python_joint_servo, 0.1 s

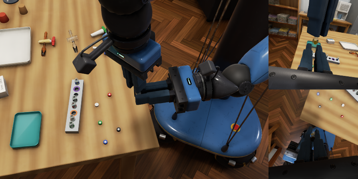R joints 10 19 88 7 -112 -167, 526 -272 208, -7 12 -99, -36 -93 -9, 10. L joints -41 28 25 147 -36 26, 520 -262 159, 50 -86 -9, -87 -50 0, 11. Torso joints 818. Camera 817 -186 622, -54 -17 -82, -36 93 5
right.servo_j([0.181, 0.333, 1.535, 0.120, -1.953, -2.913])
right.gripper.move(0.010)
left.servo_j([-0.715, 0.493, 0.433, 2.559, -0.632, 0.455])
left.gripper.move(0.011)
torso.move(0.818)

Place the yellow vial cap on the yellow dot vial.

right.servo_j([0.180, 0.331, 1.529, 0.119, -1.945, -2.913])
right.gripper.move(0.000)
left.servo_j([-0.715, 0.492, 0.435, 2.558, -0.631, 0.456])
left.gripper.move(0.000)
